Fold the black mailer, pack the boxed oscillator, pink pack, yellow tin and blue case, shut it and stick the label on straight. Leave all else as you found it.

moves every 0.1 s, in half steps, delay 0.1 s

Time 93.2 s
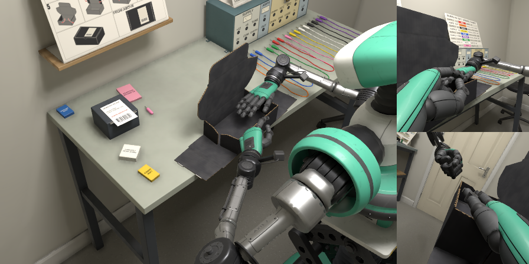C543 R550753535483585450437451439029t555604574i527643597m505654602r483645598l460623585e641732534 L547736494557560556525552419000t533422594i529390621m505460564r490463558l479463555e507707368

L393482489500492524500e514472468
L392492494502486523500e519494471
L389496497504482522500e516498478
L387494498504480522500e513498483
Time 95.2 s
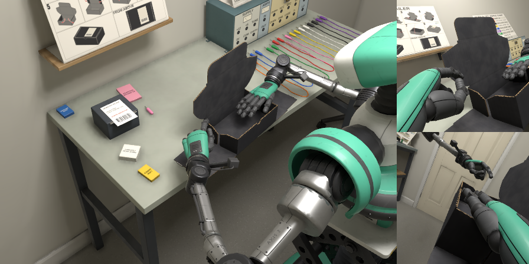C543 R550753535483585450437451439030t556604575i527643597m505654602r483645598l460623585e641732534 L503734487526568569529563428000t533422594i528390621m505460564r490463558l479463555e515705357

L552556442513490466500
L554558441514490465500
Rt500500499 L555560443514490465500
L553560444515490467500
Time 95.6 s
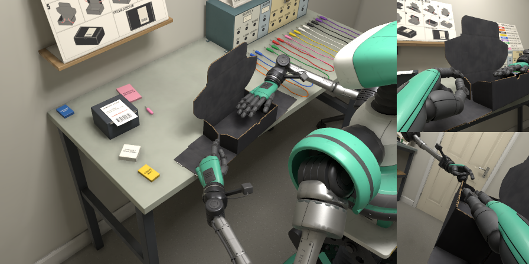C543 R550753535483585450437451439029t556604575i527643597m505654602r483645598l460623585e641732534 L514745474535553577548561437000t533422594i528390621m505460564r490463558l479463555e540720349

L551558448514490465500e640532505
Rt501500500 L546554452514490465500
Rt502499500 L535548460514488465500
Rt501499501 L521540468513486466500e586512527
